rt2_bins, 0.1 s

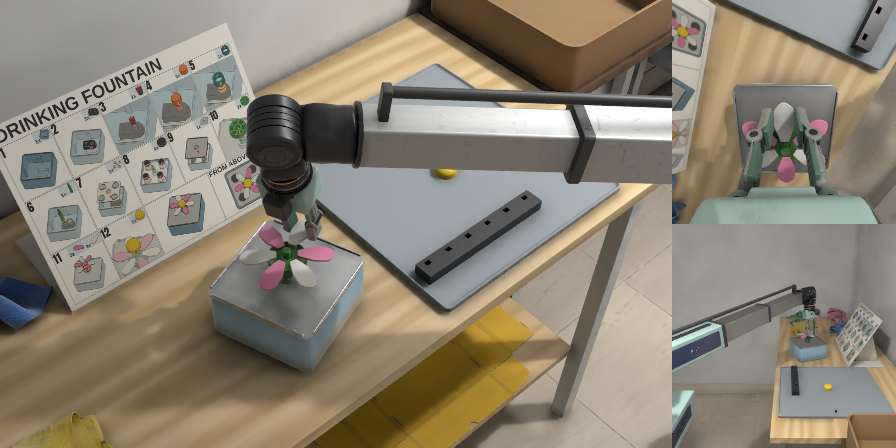R 765 -598 154, -24 -10 -97, -40 92 0, 26. Base. Camera 1320 125 1109, -45 -52 -72, -76 65 0

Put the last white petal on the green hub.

0 128 128 126 128 128 128 255 128 128 128
